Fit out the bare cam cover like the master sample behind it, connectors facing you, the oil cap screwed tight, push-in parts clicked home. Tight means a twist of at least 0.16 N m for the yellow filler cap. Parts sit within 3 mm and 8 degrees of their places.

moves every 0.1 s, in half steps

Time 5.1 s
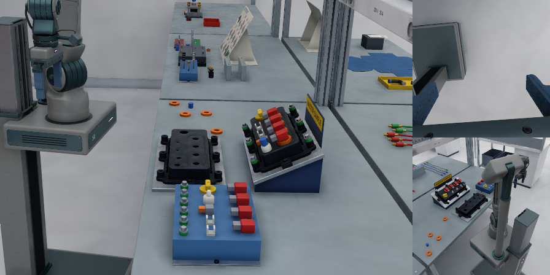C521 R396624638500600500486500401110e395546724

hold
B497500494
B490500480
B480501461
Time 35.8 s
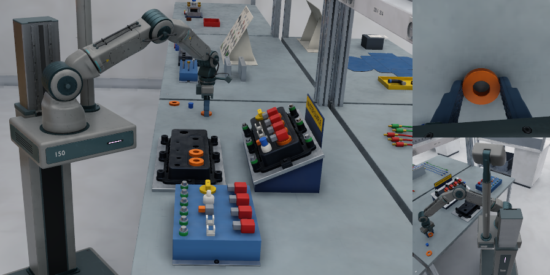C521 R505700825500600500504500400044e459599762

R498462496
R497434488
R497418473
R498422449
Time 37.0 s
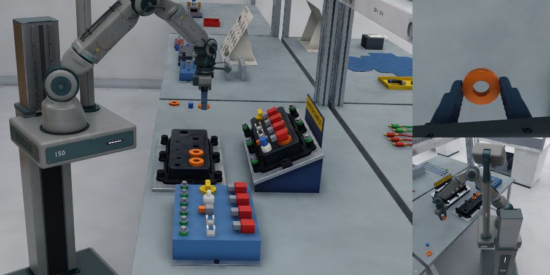C521 R503679781501600500504500400044e449570731

R494500393
R492498392
R492498392
R492500392
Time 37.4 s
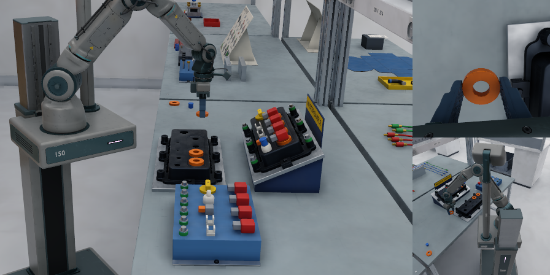C521 R501679758501600500504500400044e445564719

R492500392
R492500394
R494500395
R494500393
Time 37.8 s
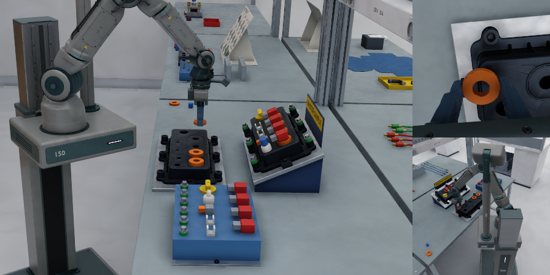C521 R500679735501600500504500400044e440561708

R492500392
R492500392
R492502394
R493502399
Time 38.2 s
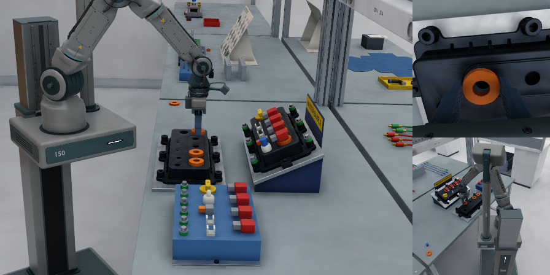C521 R498679712501600500504500400044e435560698

R494504409
R496506433500502500500
R499508460
R500506484
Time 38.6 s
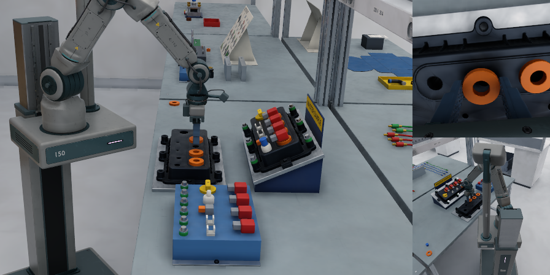C521 R498680697500600500503500400044e434560692

R500502496
hold
hold
R498510500500498500500
R496518500
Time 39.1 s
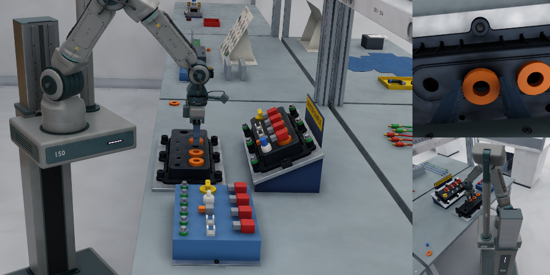C521 R498681697500600500504500400044e434561692

R498518500
R500512500
hold
R500502500
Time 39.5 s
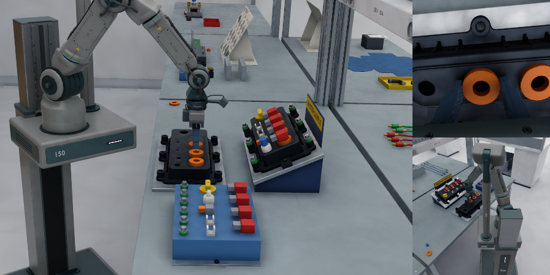C521 R497684697500600500504500400044e436562691

hold
hold
R500500500500500500513
hold
hold
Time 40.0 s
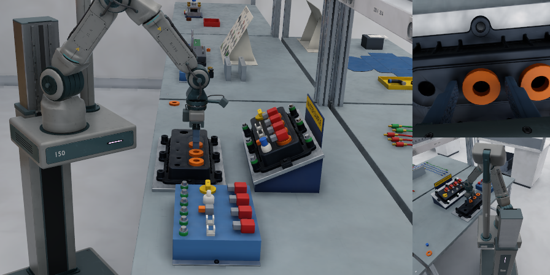C521 R497684697500600500504500400057e436562691

hold
R498492502
R498474502
R496464520500500500511
R492462549
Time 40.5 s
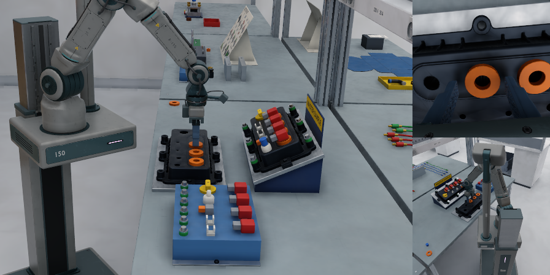C521 R497680698501600500504500400062e433560693

R487472581
R482484601
R482494609
R481498613
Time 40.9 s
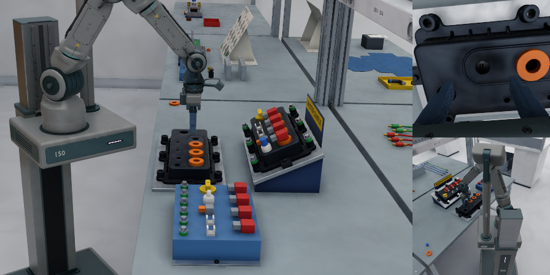C521 R494676718500600500504500400068e431556702

R481500613
R481500613
R481500613
R481500613
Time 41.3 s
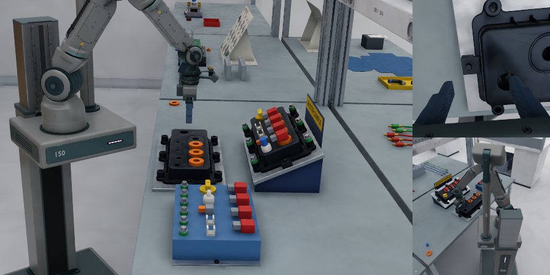C521 R489676742500600500504500400068e433556713

R481498613
R481498613e515512542
R481500613
R481500611
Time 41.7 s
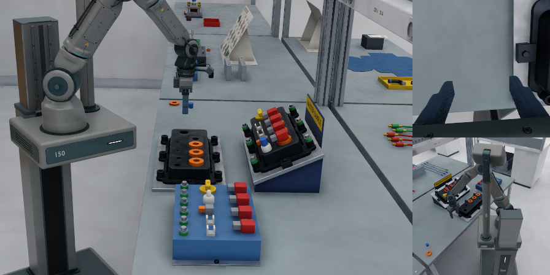C521 R485676766500600500504500400068e436558722

R481500613
R481500613
R481500613
R481500613
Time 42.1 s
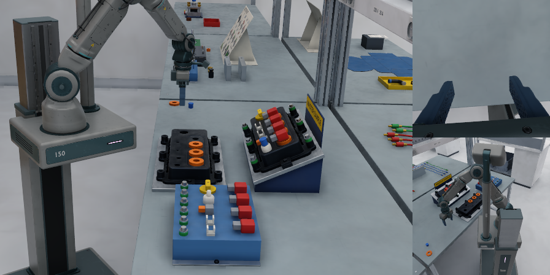C521 R481676790500600500504500400068e439563735

R481500613
R481500613
R481500613
R481500613
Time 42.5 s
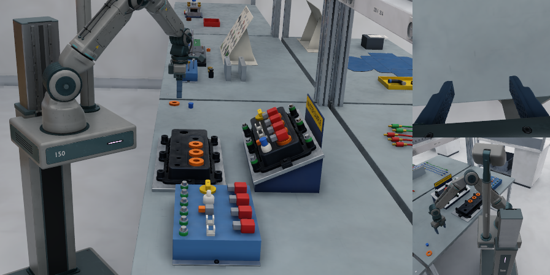C521 R477676815500600500504500400068e442569749

R481500613
R481502613
R481510611
R482524607
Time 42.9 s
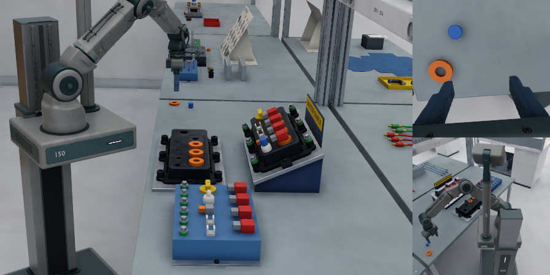C521 R473676836500600500504500400068e442580765

R483544595
R488564573
R493568545
R498554520
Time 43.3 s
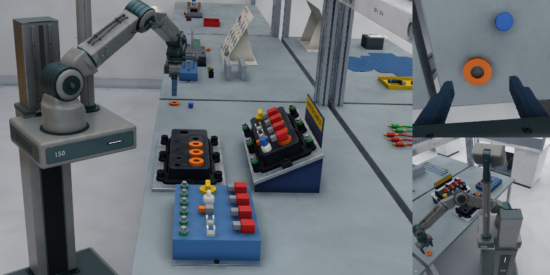C521 R470688855500600500504500400068e442594779

R499532506
hold
hold
hold
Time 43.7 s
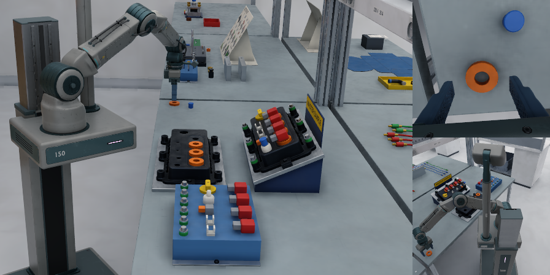C521 R470692855500600500504500400068e443597780

hold
hold
R500516498
R500530498
R500534498
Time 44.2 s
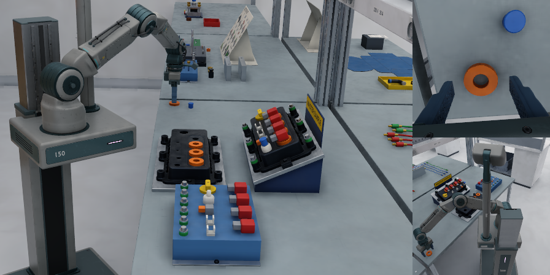C521 R470696855500600500504500400068e443598781

R500528500
hold
R500506498
hold
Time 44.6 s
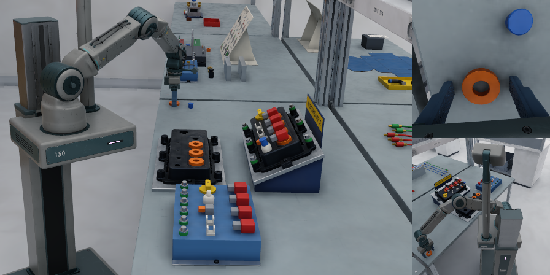C521 R470700855500600500504500400068e443600781

R500498500500500500472
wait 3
R500500498
hold
hold
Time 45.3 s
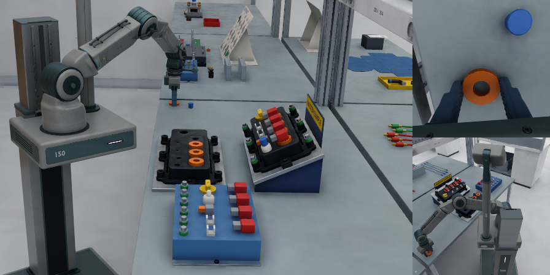C521 R470699855500600500504500400045e443600781

hold
R500480500
R501460494
R503436474e502452468
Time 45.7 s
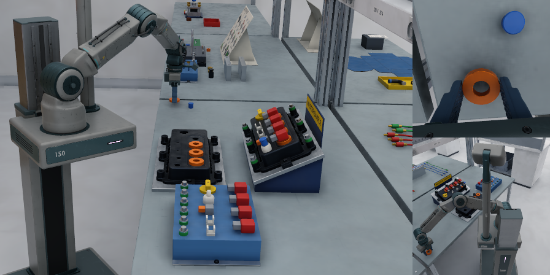C521 R470694854500600500504500400045e443598780

R508426451e504436450
R515438423e505428434
R517462401e506432426
R519482389
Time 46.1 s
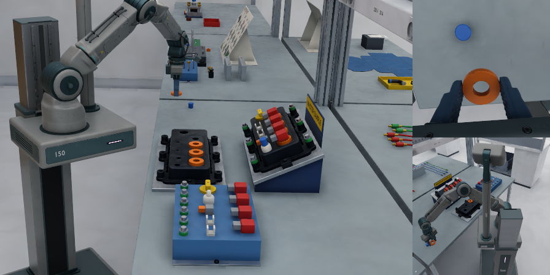C521 R474683837500600501504501400045e444583767

R521490386
R521494386
R521496388
R519496387
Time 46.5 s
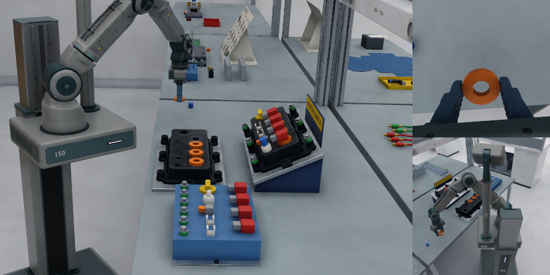C521 R478682813500600501504501400045e444572751

R519496385
R521496386
R521496388
R521496388
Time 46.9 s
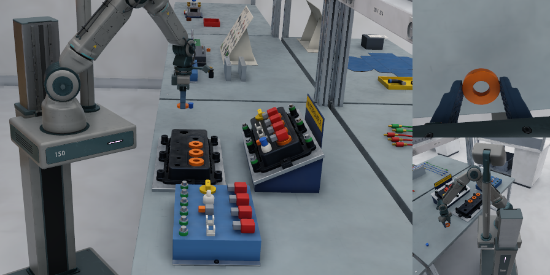C521 R483681789500600501504501400045e442565737

R519496387
R519496385
R521496388
R521496388
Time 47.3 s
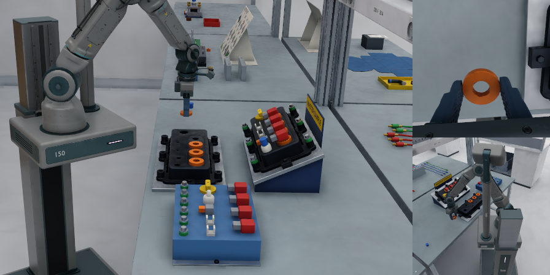C521 R487680764500600500504500400045e440561724

R521496388e489490438
R519496387
R521496388
R521496388
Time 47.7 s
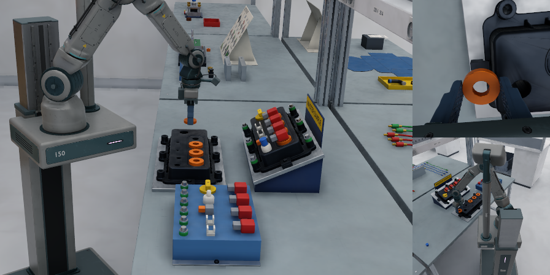C521 R492680740500600500504500400045e437559711

R521498388
R518498391
R517502401
R512504427
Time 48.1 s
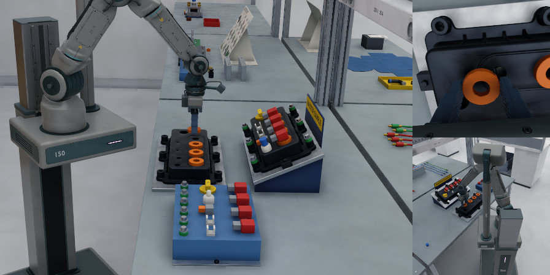C521 R496680718500600500504500400045e435559701

R509506455
R504504478
hold
hold
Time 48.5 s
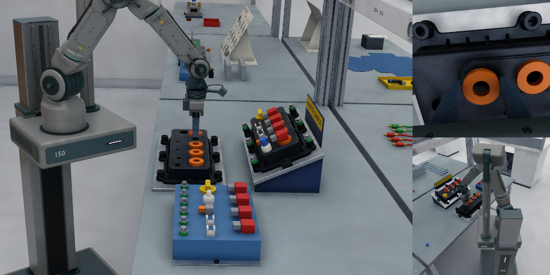C521 R497680714500600500504500400045e435560698

R500500502
hold
hold
R502510500
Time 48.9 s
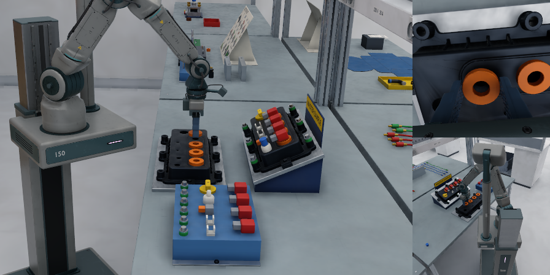C521 R497681714500600500504500400045e436560698

R502518502502502500500
R502518502
R500512500
R500506500
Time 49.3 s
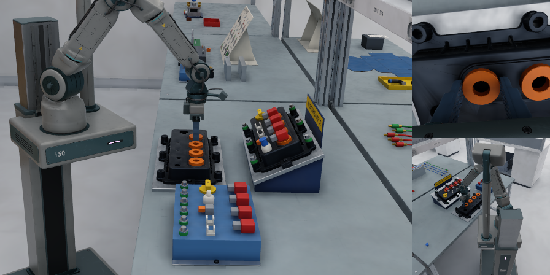C521 R497684714500600501503501400045e438562698

hold
hold
R500502500500500500512
hold
hold
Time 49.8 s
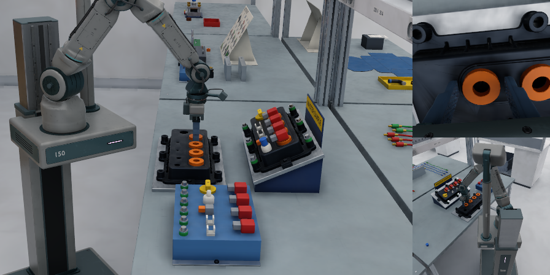C521 R497684714500600500503500400057e438562698

hold
R498490500
R500472498
R502454486500500500487
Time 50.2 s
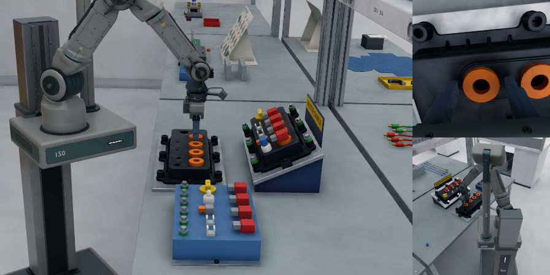C521 R497682714500600501503501400057e437561698

R502442464
R505450436
R508466410
R510484392
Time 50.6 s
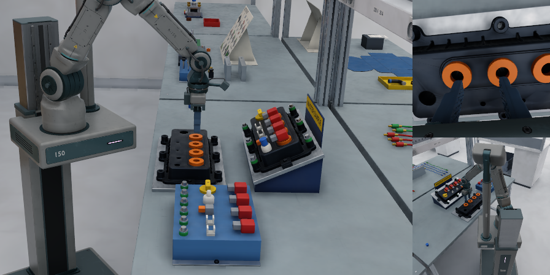C521 R498672702500600500503500400044e430558694

R511494388
R511498388
R511498388
R511498387
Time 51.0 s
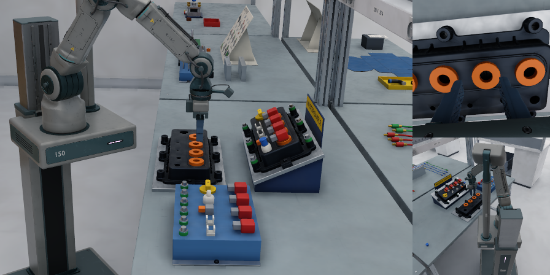C521 R501671678500600501503501400044e429561684

R509500388e498524445
R511500388
R511498387
R511498388
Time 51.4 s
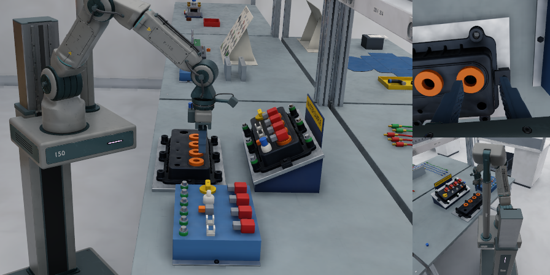C521 R503670654500600501503501400044e430567673

R511498388
R511500388
R511500388
R511500388
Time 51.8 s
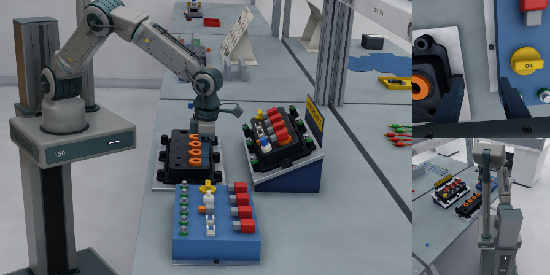C521 R505670630500600501503501400044e432576662

R511500388500498498500
R510500390
R510502394498500500500
R510506415
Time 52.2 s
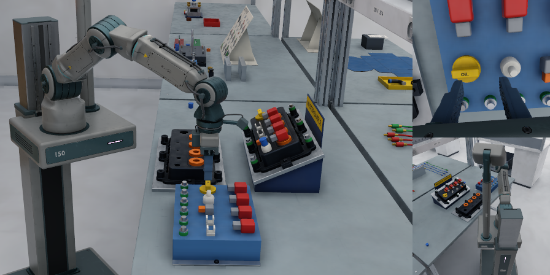C521 R507670607500600501503501400044e436589653

R507508442
R504506468
R501502488
hold
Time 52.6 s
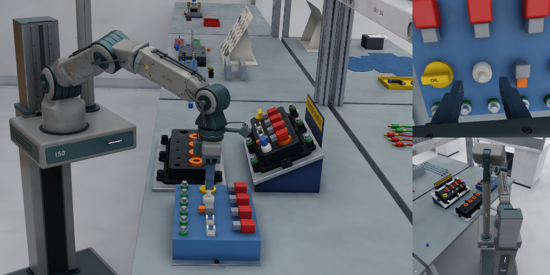C521 R508672598500600500503500400044e438597650

hold
hold
R500514500
R500530498
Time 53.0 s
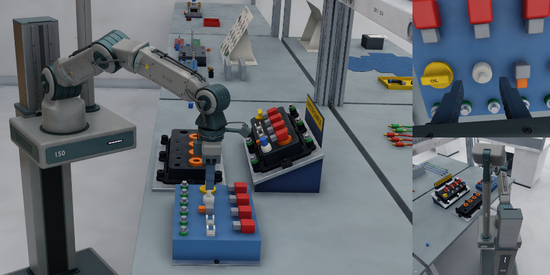C521 R508672598500600500503500400044e438597650

R498544498
R500548500
R500544502
R500532500
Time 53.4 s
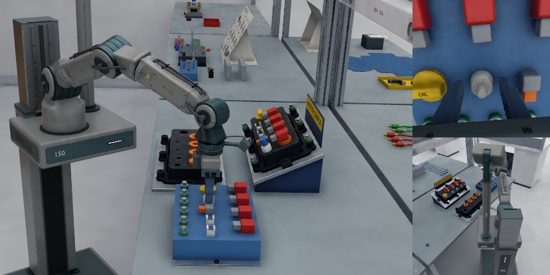C521 R508682598500600500503500400044e439601648

R500516500
hold
hold
R500498500500500500473
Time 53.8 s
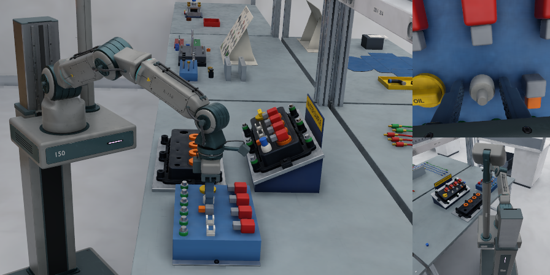C521 R508684598500600500503500400044e439601648

hold
hold
hold
R500498500
